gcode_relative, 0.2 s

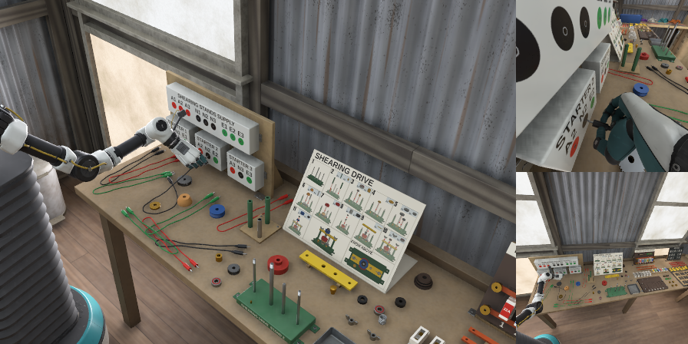R 603 -489 71, 54 -11 -83, -26 -96 -5, 1, tips 18 34 106, 19 57 108, 7 45 64, -10 42 57, -22 41 52. Base. Camera -724 -1572 1271, 68 43 -59, 53 -85 0

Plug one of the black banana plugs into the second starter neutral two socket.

G91 G1 X2.4 Y-0.9 Z1.5 A0.0 B0.0 C0.0 S0.0
